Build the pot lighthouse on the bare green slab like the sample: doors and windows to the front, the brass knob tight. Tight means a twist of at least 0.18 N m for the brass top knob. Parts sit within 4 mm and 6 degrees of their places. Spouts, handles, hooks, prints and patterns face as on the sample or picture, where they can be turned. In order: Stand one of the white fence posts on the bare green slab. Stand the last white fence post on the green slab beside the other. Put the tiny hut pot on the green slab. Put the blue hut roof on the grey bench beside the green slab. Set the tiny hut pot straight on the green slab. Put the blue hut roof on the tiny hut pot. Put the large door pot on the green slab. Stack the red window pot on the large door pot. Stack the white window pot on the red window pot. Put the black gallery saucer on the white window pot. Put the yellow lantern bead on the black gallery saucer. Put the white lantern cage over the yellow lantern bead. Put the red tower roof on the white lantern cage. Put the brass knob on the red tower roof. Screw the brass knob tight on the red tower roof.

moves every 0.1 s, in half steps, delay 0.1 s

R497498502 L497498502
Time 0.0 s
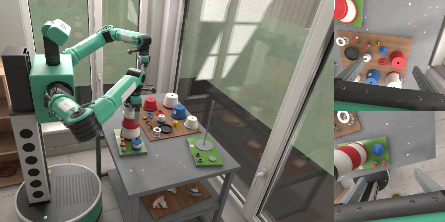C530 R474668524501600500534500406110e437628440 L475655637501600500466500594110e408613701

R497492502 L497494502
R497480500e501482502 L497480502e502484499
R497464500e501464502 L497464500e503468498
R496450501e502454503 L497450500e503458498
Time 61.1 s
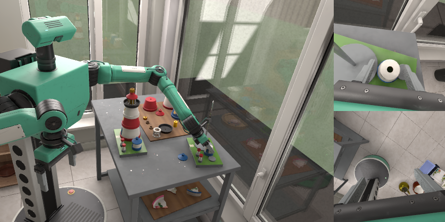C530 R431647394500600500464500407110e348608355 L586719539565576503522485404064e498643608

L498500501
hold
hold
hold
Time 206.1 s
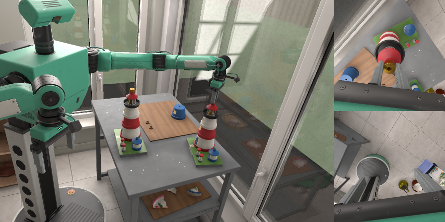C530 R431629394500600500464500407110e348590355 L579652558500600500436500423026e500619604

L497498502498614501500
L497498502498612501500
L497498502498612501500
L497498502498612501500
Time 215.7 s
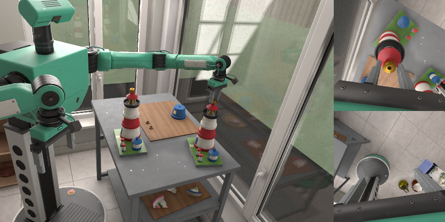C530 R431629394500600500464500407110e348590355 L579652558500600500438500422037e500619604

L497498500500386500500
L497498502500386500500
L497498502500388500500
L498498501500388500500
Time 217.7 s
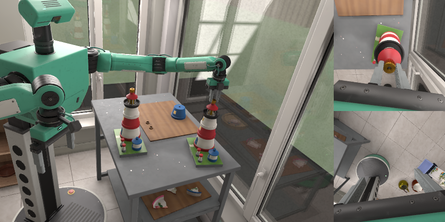C530 R431629394500600500464500407110e348590355 L579652558500600500600500502026e501624602

L497498500500612500500
L497498500500612500500
L497498500498614501500
L496498501498614501500
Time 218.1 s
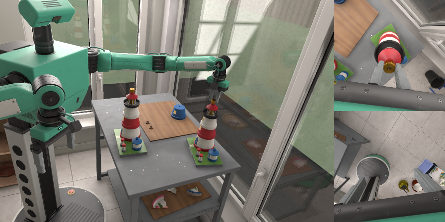C530 R431629394500600500464500407110e348590355 L579652558500600500569500427026e500622603

L496498501500612500500
L496498501500612500500
L496498501500614500500
L496498501500486500500
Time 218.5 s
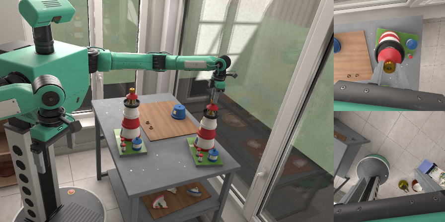C530 R431629394500600500464500407110e348590355 L579652558500600500494500400026e500620604

hold
L498498501
hold
hold
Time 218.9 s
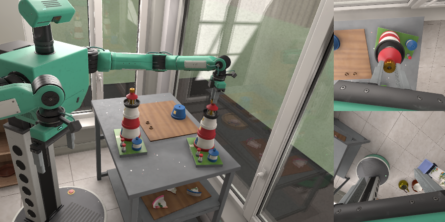C530 R431629394500600500464500407110e348590355 L579652558500600500519500402026e500621604

L498498501500506500490
L498498501500514500500
L498498501500520500500
L498498501500520500500
L498498501500514500500
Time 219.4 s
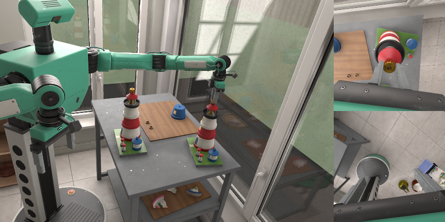C530 R431629394500600500464500407110e348590355 L579652558500600500511500401025e500621603

hold
hold
L498498501500504500517
hold
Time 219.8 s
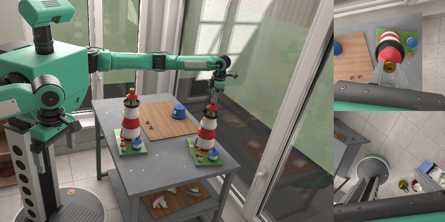C530 R431629394500600500464500407110e348590355 L579652558500600500508500400025e500620603

hold
hold
L496492501
L496472501499500498500
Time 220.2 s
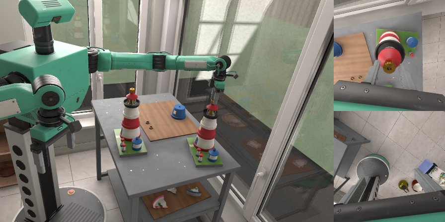C530 R431629394500600500464500407110e348590355 L579652558500600500506500400042e500620603

L496450498
L494438485
Re504500499 L491438464500500500528e512458469
L487450432e513450460
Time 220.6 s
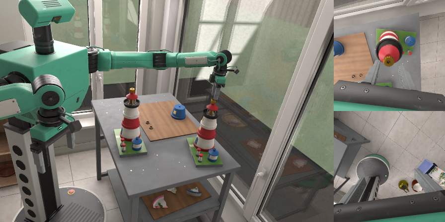C530 R431629394500600500464500407110e348590355 L578642556500600499506499400043e502614601

L481466409e514458452
L478476401
L480480410e515480441
L487484432e509474453
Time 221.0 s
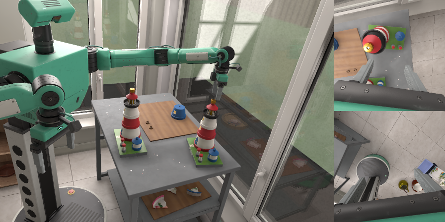C530 R431629394500600500464500407110e348590355 L575635537500600500506500400070e504607591

L489488456
L493492480
hold
hold
